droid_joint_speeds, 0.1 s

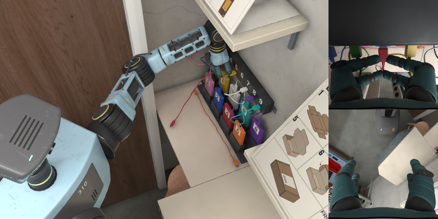R joints 150 29 -103 96 144 -103 -23, 331 -81 565, 0 0 -100, 0 100 0, 112, tips 19 -66 131, 19 66 131, -19 66 131, -19 -66 131. L joints -52 62 81 78 66 -103 95, 203 731 285, 8 10 -99, 75 -67 -1, 9, tips 19 13 107, 19 -13 107, -19 -6 109, -19 5 108. Torso joints 850. Base. Camera 502 -124 1240, -34 50 -80, 87 49 -6

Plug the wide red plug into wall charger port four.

[0.00, -0.01, 0.00, -0.01, 0.00, 0.00, 0.00, 0.00, 0.000, 0.000, 0.000, 0.000, 0.000, 0.000, 0.000, 0.000, 0.000, 0.000, 0.000, 0.000, 0.03, 0.00, -0.03, -0.03, -0.01, 0.12, -0.05, 1.00, 0.000, 0.000, 0.000, 0.000, 0.000, 0.000, 0.000, 0.000, 0.000, 0.000, 0.000, 0.000, 0.000, 0.000, 0.000, 0.00]
